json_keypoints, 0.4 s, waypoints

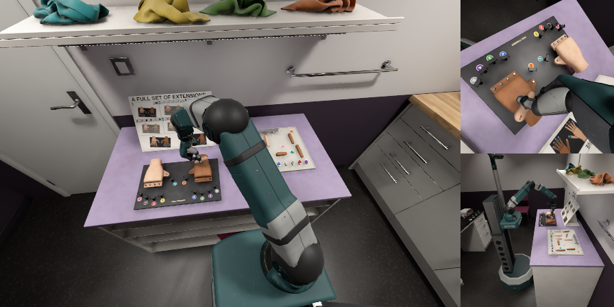R 548 235 103, 6 -60 -80, -9 79 -60, 0, tips 51 42 119, 21 50 122, 5 41 64. Base. Head -9 52. Camera 15 161 781, 61 -9 -78, -15 -99 0
{"arm": {"points": [540.0, 306.5, 198.9, 548.6, 226.8, 109.0, 546.9, 242.7, 97.0], "thumb": [50.8, 42.2, 119.2], "index": [20.7, 49.7, 122.1], "middle": [5.4, 40.6, 64.0]}, "base": [0.0, 0.0, 0.000], "head": [-0.151, 0.902]}

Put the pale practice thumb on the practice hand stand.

{"arm": {"points": [476.7, 339.8, 198.8, 525.7, 276.3, 108.9, 516.0, 289.0, 96.9], "thumb": [46.1, 44.7, 119.5], "index": [20.7, 48.2, 121.4], "middle": [5.4, 40.7, 64.0]}, "base": [0.2, 0.0, 0.000], "head": [-0.148, 0.901]}
